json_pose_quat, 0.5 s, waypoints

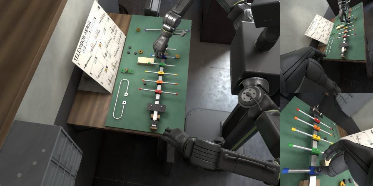R 457 -141 86, 0 0 -100, 50 87 0, 20, tips 13 23 104, 20 56 105, 5 56 105, -8 34 55, -18 33 50. L 345 419 302, 0 0 -100, -70 72 0, 81, tips 13 10 103, 18 -89 104, 3 -90 105, -11 -90 102, -24 -88 86. Base. Camera 419 700 1122, 10 -49 -87, -99 -16 -2
{"right": {"position": [0.457, -0.141, 0.086], "rotation": [0.002, -0.259, -0.966, 0.001], "gripper": 0.020, "thumb": [0.013, 0.023, 0.104], "index": [0.020, 0.056, 0.105], "middle": [0.005, 0.056, 0.105], "ring": [-0.008, 0.034, 0.055], "little": [-0.018, 0.033, 0.050]}, "left": {"position": [0.345, 0.419, 0.302], "rotation": [0.001, 0.375, -0.927, -0.001], "gripper": 0.081, "thumb": [0.013, 0.010, 0.103], "index": [0.018, -0.089, 0.104], "middle": [0.003, -0.090, 0.105], "ring": [-0.011, -0.090, 0.102], "little": [-0.024, -0.088, 0.086]}, "base": [0.000, 0.000, 0.000]}

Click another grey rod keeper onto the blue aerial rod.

{"right": {"position": [0.457, -0.141, 0.077], "rotation": [-0.001, -0.257, -0.967, -0.002], "thumb": [0.012, 0.022, 0.105], "middle": [0.005, 0.055, 0.105], "little": [-0.018, 0.033, 0.049]}, "left": {"position": [0.344, 0.418, 0.302]}}
